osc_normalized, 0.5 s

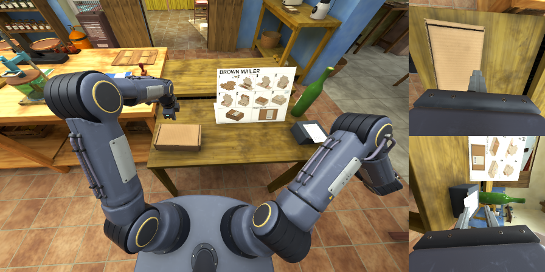R 422 -598 137, 94 12 -32, 30 11 95, 34. L 555 186 151, 18 0 -98, 98 1 18, 0. Base. Head 2 54. Camera 46 1 704, 58 2 -81, 4 -100 0

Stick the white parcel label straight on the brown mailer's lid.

[-0.021, -0.145, -0.002, 0.087, 0.002, -0.011, 0.37, 0.000, 0.001, 0.001, 0.000, 0.000, 0.000, 1.00, 0.000, 0.000, 0.000, 0.000, 0.000]
